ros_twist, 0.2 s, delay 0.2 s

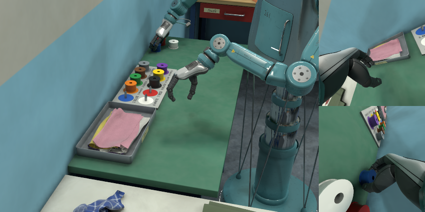R 347 -619 24, 26 -32 -91, 77 63 0, 42, tips 15 17 124, 21 74 125, 4 74 125. L 554 108 148, 13 0 -99, -99 5 -13, 50, tips 15 -15 124, 21 -79 125, 4 -79 125. Base. Camera 1188 1389 917, -34 -80 -49, -92 38 2

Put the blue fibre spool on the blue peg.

right_twist: {linear: {x: 0.000, y: 0.000, z: 0.000}, angular: {x: 0.00, y: 0.00, z: 0.00}}
right_gripper: {position: 0.027}
right_thumb: {thumb_x: 0.000, thumb_y: 0.000, thumb_z: 0.000}
right_index: {index_x: 0.000, index_y: 0.000, index_z: 0.000}
right_middle: {middle_x: 0.000, middle_y: 0.000, middle_z: 0.000}
left_twist: {linear: {x: 0.000, y: 0.000, z: 0.000}, angular: {x: 0.00, y: 0.00, z: 0.00}}
left_gripper: {position: 0.050}
left_thumb: {thumb_x: 0.000, thumb_y: 0.000, thumb_z: 0.000}
left_index: {index_x: 0.000, index_y: 0.000, index_z: 0.000}
left_middle: {middle_x: 0.000, middle_y: 0.000, middle_z: 0.000}
cmd_vel: {linear: {x: 0.000, y: 0.000}, angular: {z: 0.00}}
